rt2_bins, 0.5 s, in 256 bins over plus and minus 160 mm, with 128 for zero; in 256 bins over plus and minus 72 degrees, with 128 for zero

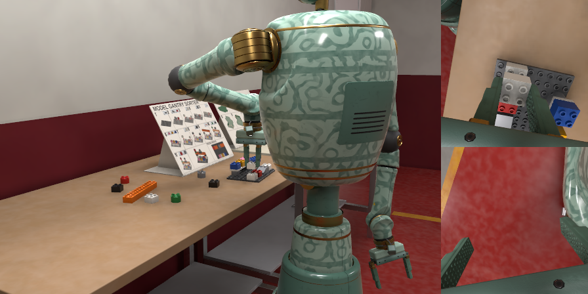R -33 -310 538, -26 -14 -96, 30 93 -21, 110. L 328 47 927, -1 0 -100, 81 59 -1, 30. Base. Camera -1037 937 1301, 86 -48 -19, -49 -87 -1

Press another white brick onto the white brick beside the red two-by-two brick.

0 128 128 128 128 128 128 0 128 128 113 128 128 128 213 128 128 128
